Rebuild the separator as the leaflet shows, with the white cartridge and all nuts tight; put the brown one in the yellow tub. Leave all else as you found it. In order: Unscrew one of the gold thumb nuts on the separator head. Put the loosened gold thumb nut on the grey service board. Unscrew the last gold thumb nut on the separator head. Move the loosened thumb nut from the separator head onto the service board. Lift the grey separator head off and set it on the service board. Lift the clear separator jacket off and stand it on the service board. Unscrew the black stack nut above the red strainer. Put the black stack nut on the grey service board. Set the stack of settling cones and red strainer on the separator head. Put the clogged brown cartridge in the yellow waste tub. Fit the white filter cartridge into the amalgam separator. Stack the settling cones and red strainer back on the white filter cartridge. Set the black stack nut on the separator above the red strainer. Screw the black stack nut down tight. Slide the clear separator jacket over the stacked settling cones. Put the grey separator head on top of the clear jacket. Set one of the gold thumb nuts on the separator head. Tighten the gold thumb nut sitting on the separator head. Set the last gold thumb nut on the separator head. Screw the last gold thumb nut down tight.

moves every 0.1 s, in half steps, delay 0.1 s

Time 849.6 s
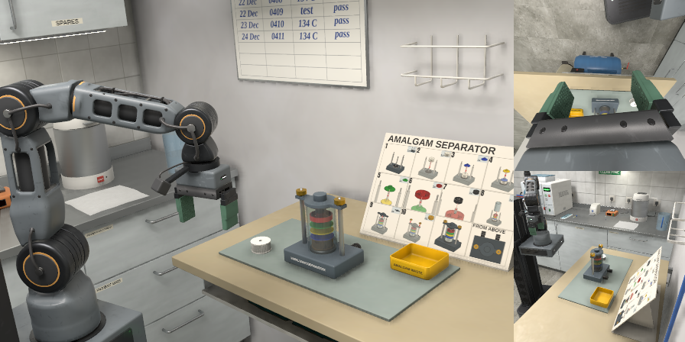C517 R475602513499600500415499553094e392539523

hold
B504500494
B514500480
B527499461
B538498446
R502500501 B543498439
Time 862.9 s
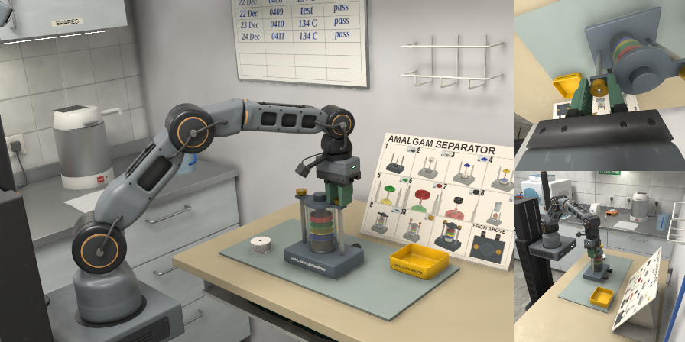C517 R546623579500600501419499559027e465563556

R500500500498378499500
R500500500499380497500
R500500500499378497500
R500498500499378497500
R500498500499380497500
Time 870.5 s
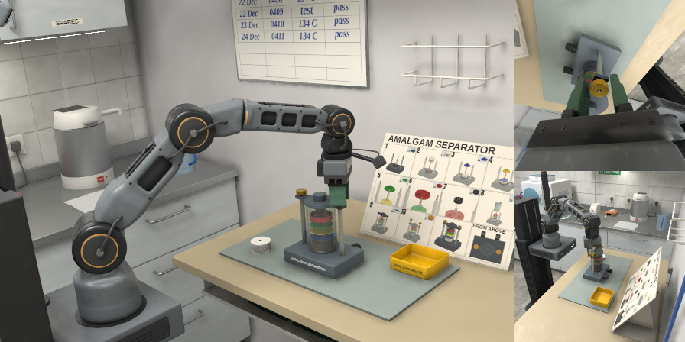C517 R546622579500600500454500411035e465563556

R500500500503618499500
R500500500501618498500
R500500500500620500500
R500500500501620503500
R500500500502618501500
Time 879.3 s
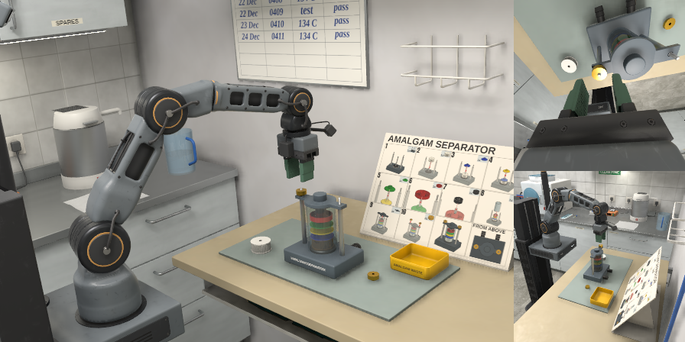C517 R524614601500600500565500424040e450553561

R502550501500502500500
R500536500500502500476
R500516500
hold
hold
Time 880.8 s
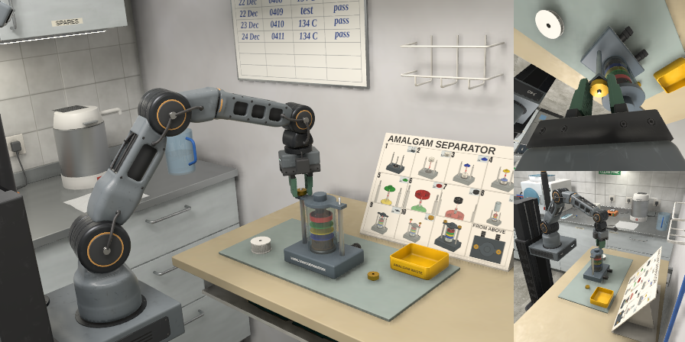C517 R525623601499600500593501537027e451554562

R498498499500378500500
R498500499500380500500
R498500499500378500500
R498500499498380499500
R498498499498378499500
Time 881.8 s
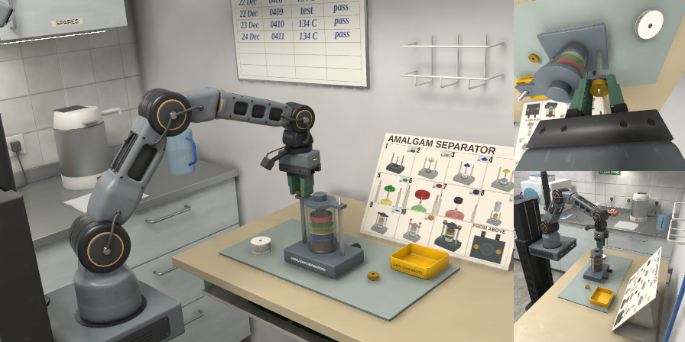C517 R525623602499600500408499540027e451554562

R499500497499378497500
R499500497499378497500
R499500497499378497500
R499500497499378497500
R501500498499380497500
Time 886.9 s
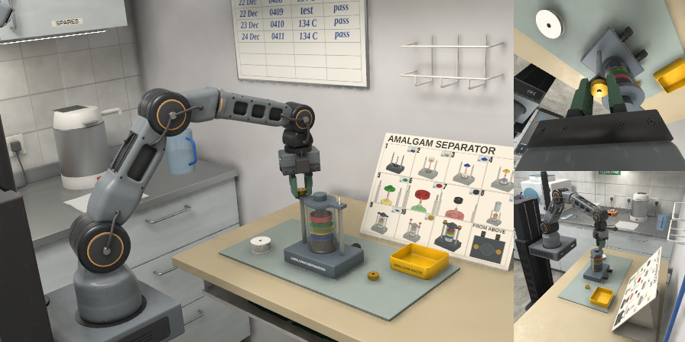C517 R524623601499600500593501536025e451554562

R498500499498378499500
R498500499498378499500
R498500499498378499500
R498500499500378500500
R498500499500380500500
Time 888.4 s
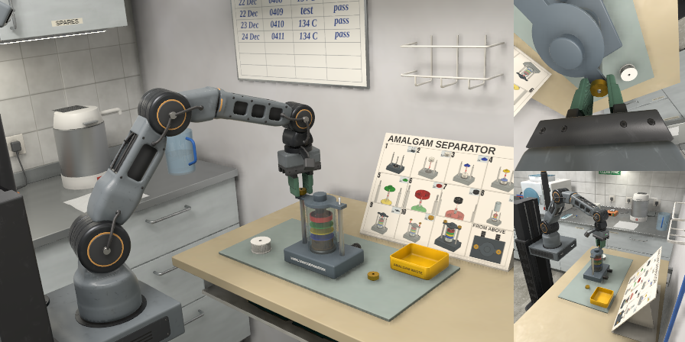C517 R524623602499600500424500435025e451554562

R501500498499378497500
R501500498499378497500
R501500498499380497500
R500500500498386499510
R500500500500422500500
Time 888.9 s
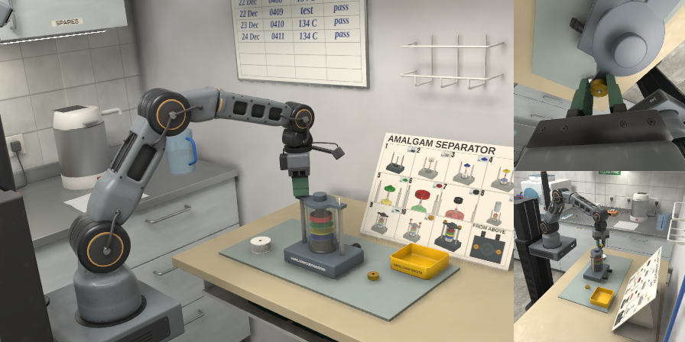C517 R524623602499600500520500402025e451554562

R500500500500472500500
R500500500500538500500
R500500500500592500500
R500500500500618500500
R500500500500620500500
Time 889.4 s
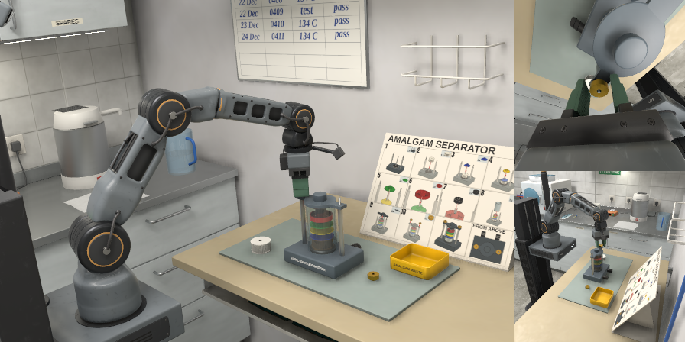C517 R524623602499600500472500404035e451554562

R500500500500620500500
R500500500500622500500
R500500500500622500500
R500498500500622500500
R500498500502620501500
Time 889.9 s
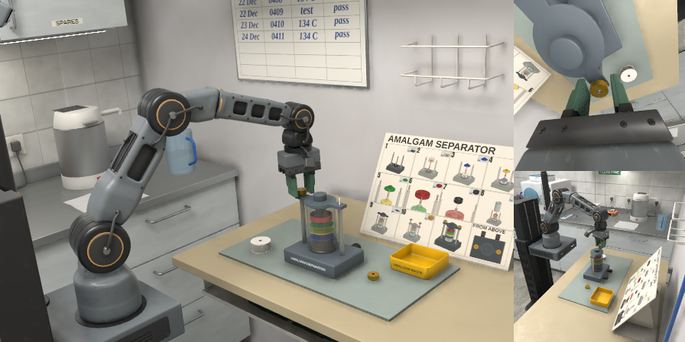C517 R524623601500600500401500483035e451554562

R500500500502620501500
R500500500500622500500
R500500500500622500500
R500500500500622500500
R501500498502622501500
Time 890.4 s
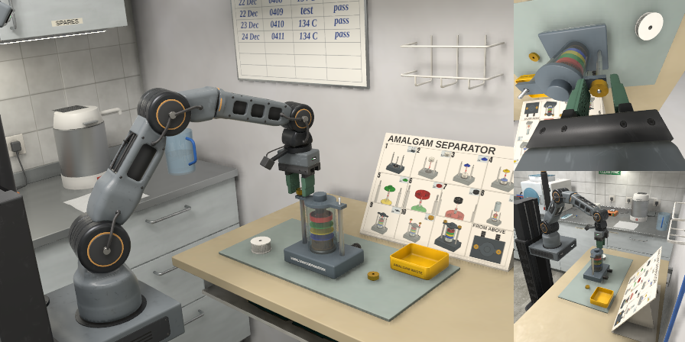C517 R524623602500600500442500582035e451554562

R500500500502620501500
R500500500502622501500
R500500500500620500500
R500500500500620500500
R500500500502622501500
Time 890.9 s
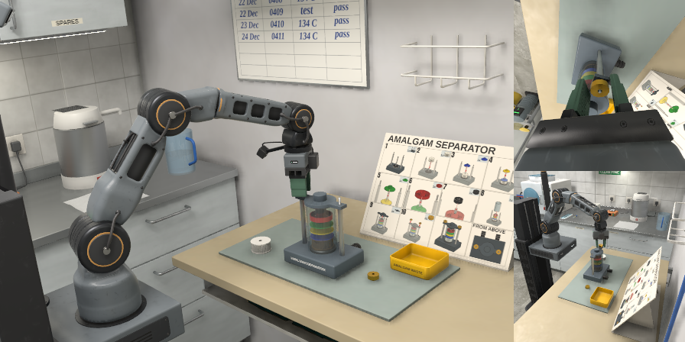C517 R524623601500600500548500588035e451554562

R500500500502622501500
R500500500500620500500
R500500500500620500500
R500500500502620501500
R500500500502622501500
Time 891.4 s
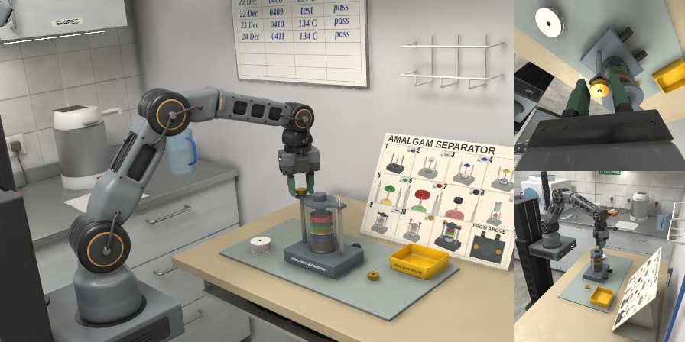C517 R524623601500600500600500495035e451554562

R500500500500622500500
R500500500500614500482
R500500500500578500500
R500500500500536500500
R500500500500512500500
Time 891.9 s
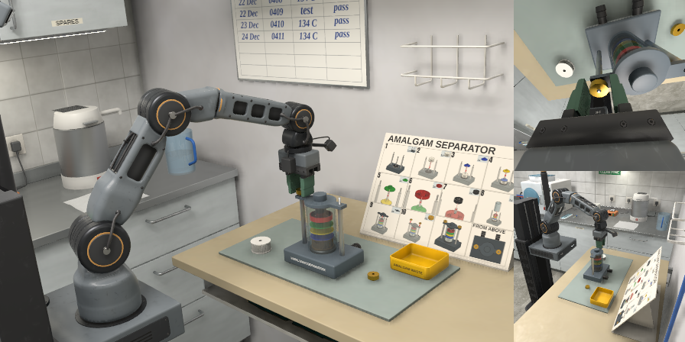C517 R524623601500600500565500424027e451554562

hold
hold
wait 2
R500500500500450500500
R500500500500400500500
R500500500500380500500
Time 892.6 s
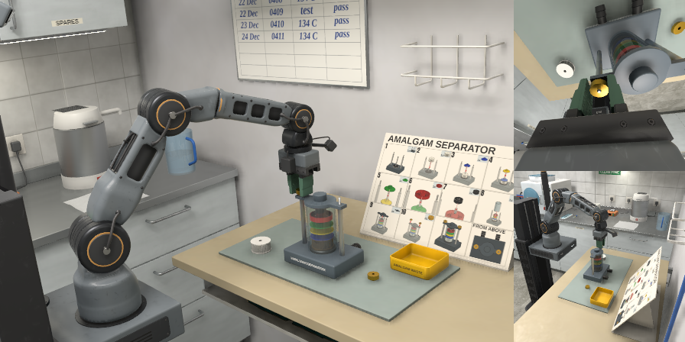C517 R524623601500600500581500441027e451554562

R500500500500378500500
R500500500500378500500
R500500500498378499500
R500500500498380499500
R498500499500378500500
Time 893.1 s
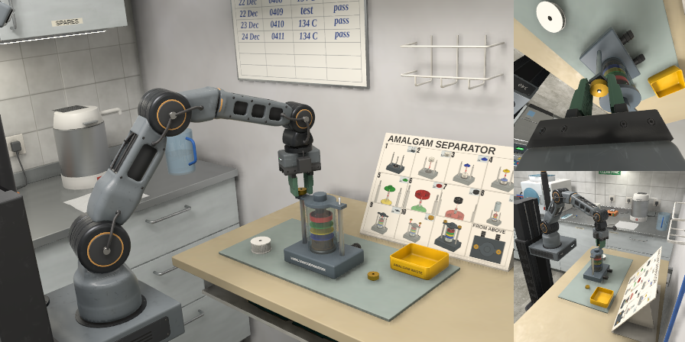C517 R525623601499600500588501547027e451554562

R497500501500378500500
R497500501500380500500
R498500499500378500500
R497500501500378500500
R498500499498380499500
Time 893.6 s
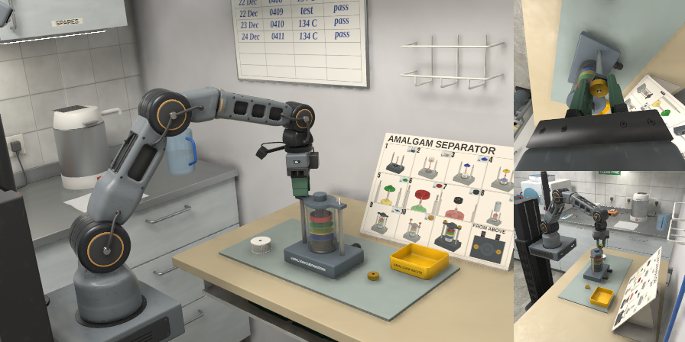C517 R525623602499600500496500600027e451554562

R498500499498380499500
R498500499500378500500
R499500497500378500500
R499500497498378499500
R499500497498378499500
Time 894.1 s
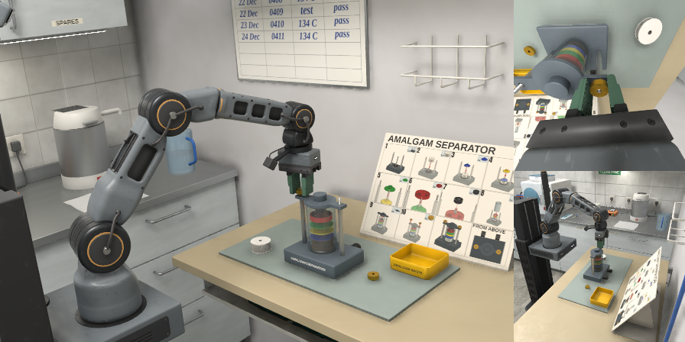C517 R524623602499600500408499540027e451554562

R499500497499380497500
R499500497499380497500
R499500497498378499500
R499500497498378499500
R501500498500378500500
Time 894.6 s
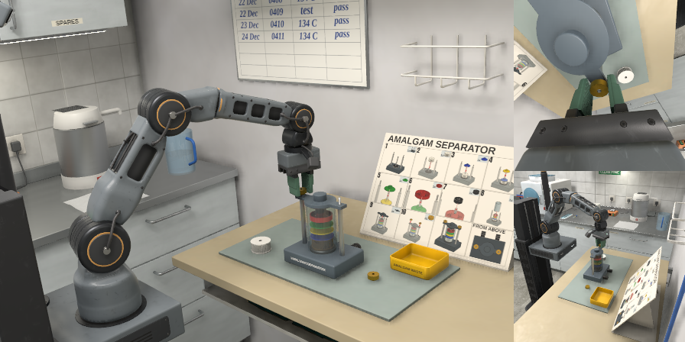C517 R524622602499600500424500435027e451554562

R501500498500380500500
R501500498499378497500
R501500498499386497510
R500500500500422500508
R500500500500470500500
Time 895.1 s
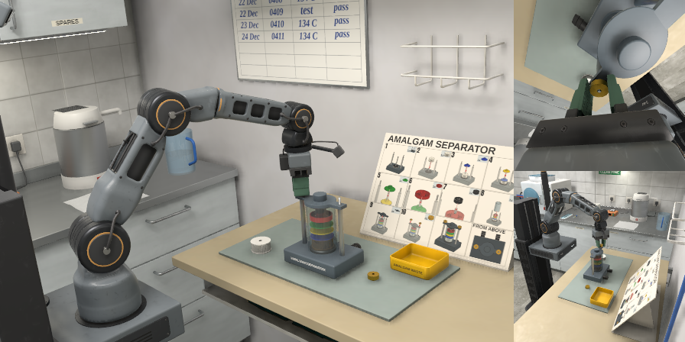C517 R524622602500600500520500402027e451554562

R500500500500536500500
R500498500500590500500
R500498500500614500500
R500500500500618500500
R499500502500620500500
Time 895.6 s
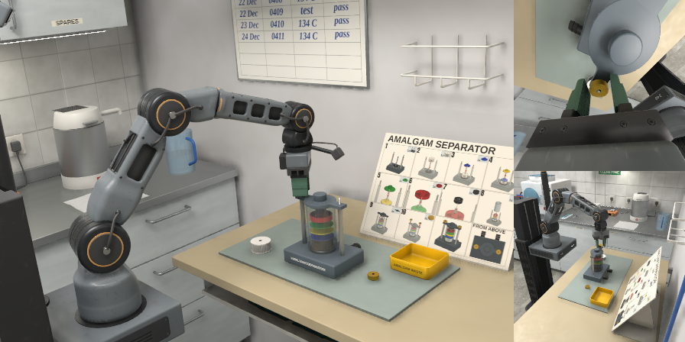C517 R524622601500600500463500407035e451554562

R499500502502618501500
R500500500502618501500
R501500498500620500500
R500500500500620500500
R500500500500618500500
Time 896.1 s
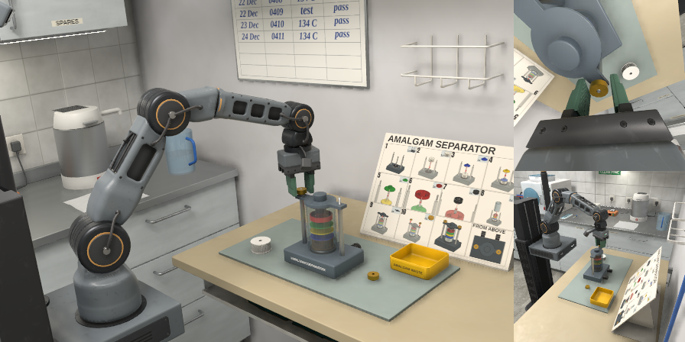C517 R524622601500600500400500491035e451554562

R500500500502618501500
R501500498502620501500
R501500498502620501500
R500500500500612500482
R500500500500576500500
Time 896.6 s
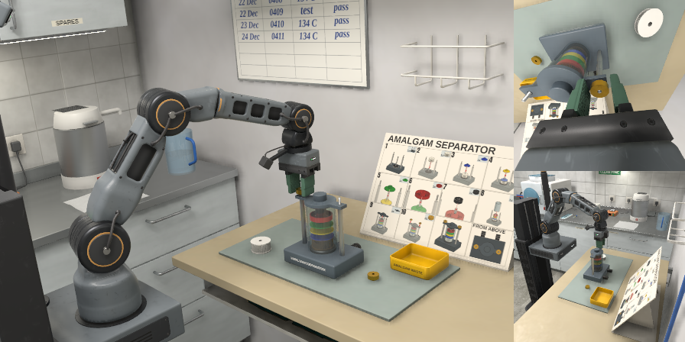C517 R524622601500600500454500589035e451554562

hold
R500500500500462500500
R500500500500408500500
R500500500500384500500
R500500500498378499500
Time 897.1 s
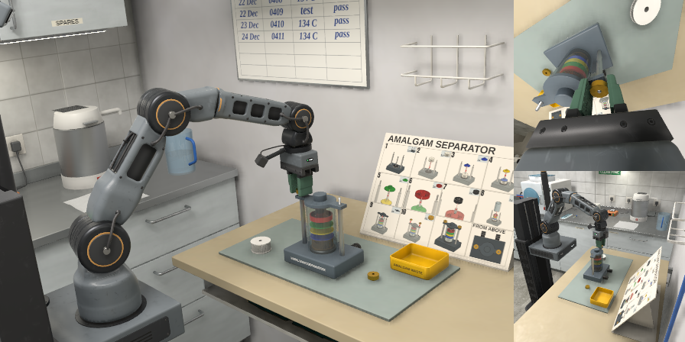C517 R524622601500600500430500572026e451554562

R500500500498378499500
R500500500498380499500
R500500500498378499500
R500500500498378499500
R500500500501380498500
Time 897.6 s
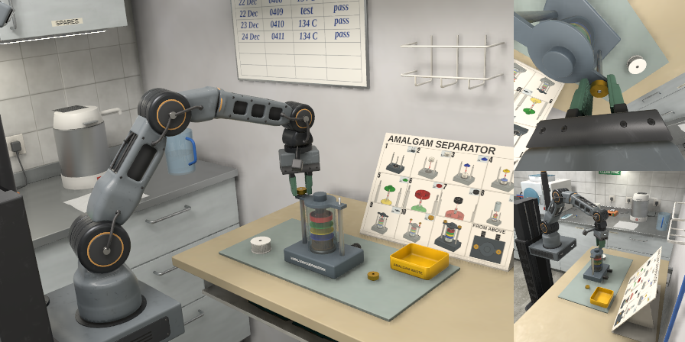C517 R524622601499600500405499468026e451554562

R500500500501380498500
R498500499498380499500
R500500500498378499500
R498500499500378500500
R498498499500388500500
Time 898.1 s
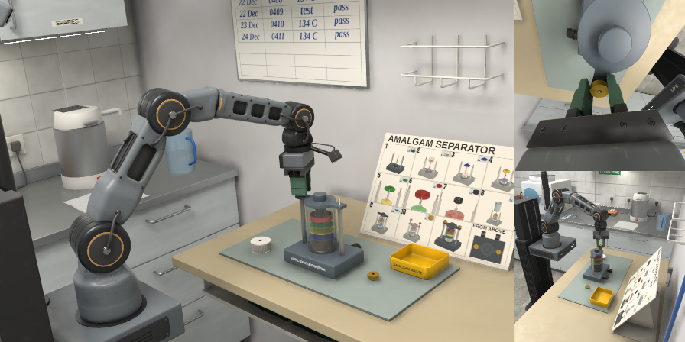C517 R524622602500600500487500401026e451554562

R498496499500430500500
R498492499500474500500
hold
hold
hold
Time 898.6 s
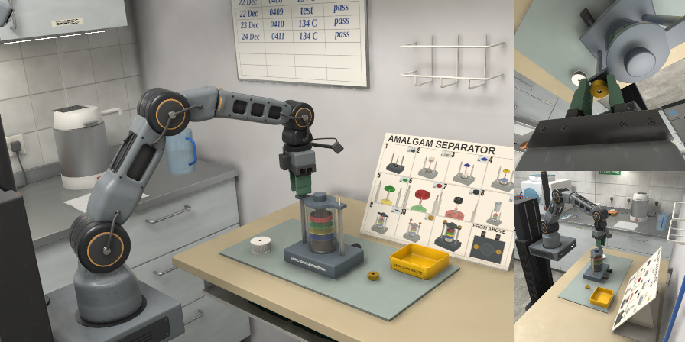C517 R524622602500600501529501404026e451554562

R498478499500510500500
R500458500500526500500
R502454505500560500500
R506466511500594500500
R511478517500608500500
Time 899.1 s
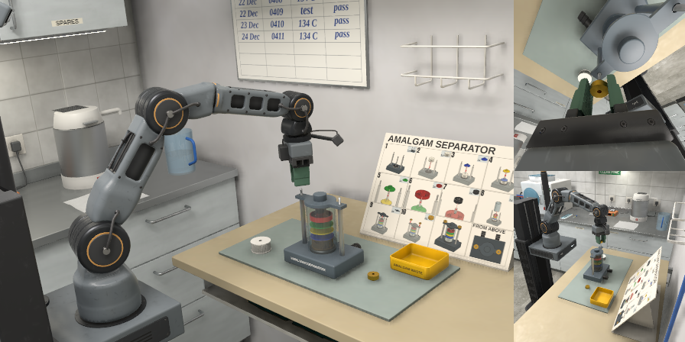C517 R525614602500600500498500400026e451554562

R513488522502612501500
R516504530502612501500
R521518534500612500500
R524532537500612500500
R524542539502612501500
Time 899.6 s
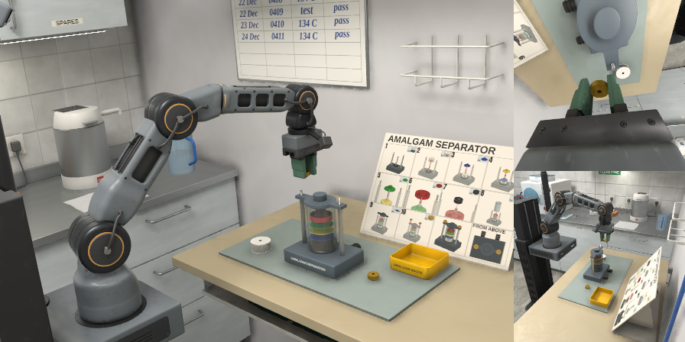C517 R529614609500600500413500451026e457560567

R523558541502612501500
R525568542502612501500
R525578542502612501500
R524586539500610500500
R522594536500594500500
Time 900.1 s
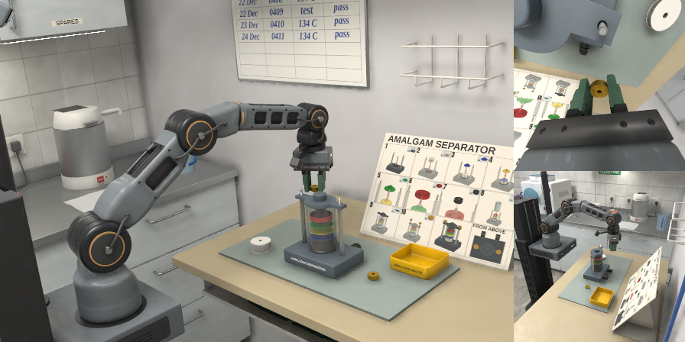C517 R536634621499600500419500558026e465574576

R521598534501574498500
R518602531503542499500
R514600525
R509588516500502500500
R505568508
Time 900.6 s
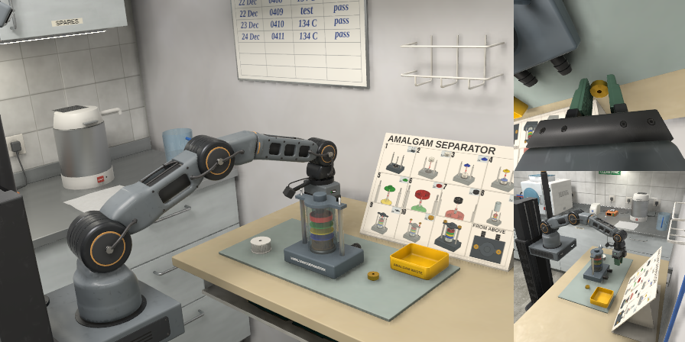C517 R540659628499600500443500582026e472592582

R501542503
R501524498
R501510498
hold
hold
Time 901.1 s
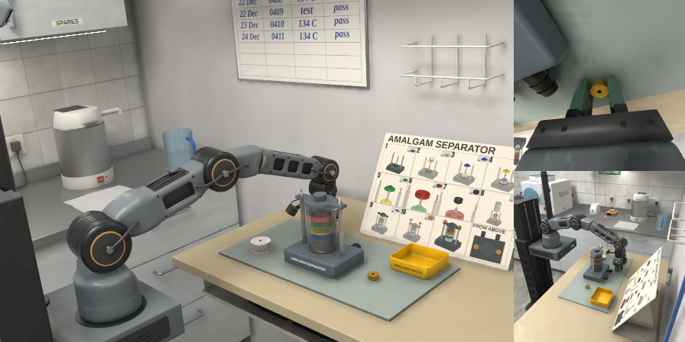C517 R540667629500600500443500582026e473595583

R500502500500500500511
hold
hold
hold
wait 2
R500484500
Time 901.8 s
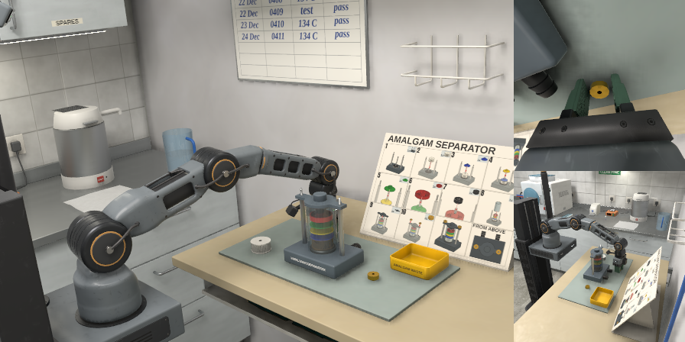C517 R540667629500600500444500583037e473595583

R500458500
R500428496500498500511
R499404491500496500500
R498392484500494500500
R495392474500492500500
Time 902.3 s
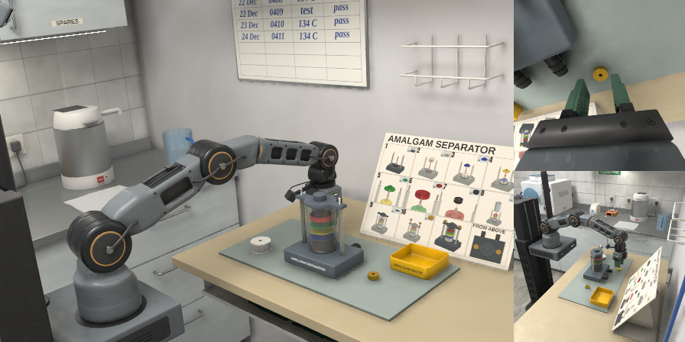C517 R540647627500600500441500581048e470586580

R495398464500492500500
R493402452500492500500
R491408439500492500500
R489416427499492502500
R489432417499492502500
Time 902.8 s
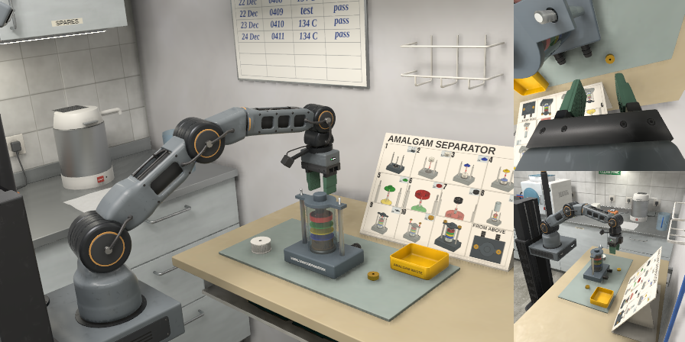C517 R538622613500600500435500576048e464569571

R487446405498492499500
R487462405498492499500
R487478416499492502500
R493492441499494502500
R497498473
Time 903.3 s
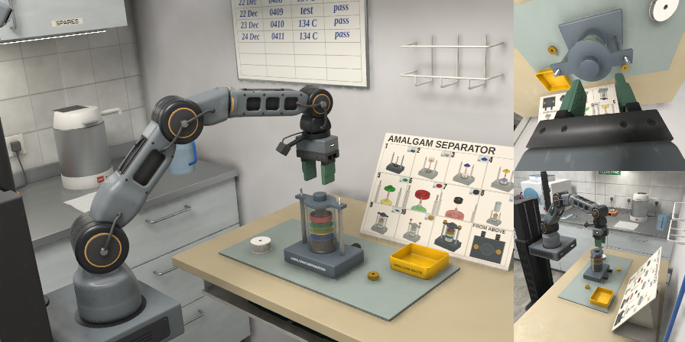C517 R535613592500600500430499572048e457557559

hold
hold
R500500500
R500512500
R500532500
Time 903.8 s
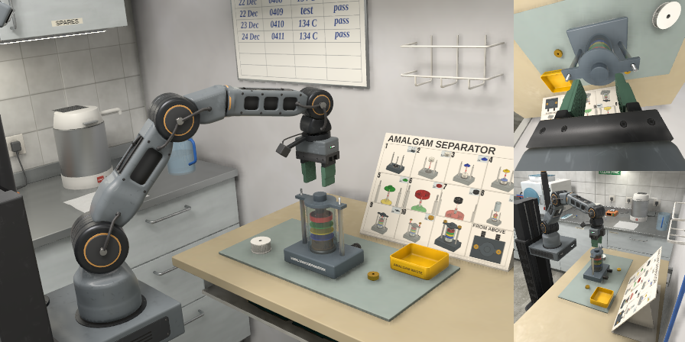C517 R535614590500600500430500571048e457557559

R502546501
R500548500
R499536502
R499518502
R500504500
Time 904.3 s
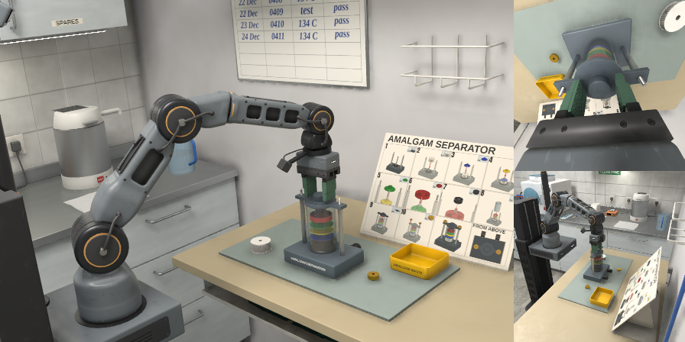C517 R535623591499600500430500571048e458558559

hold
R500500500500500500474
R500500500
hold
hold
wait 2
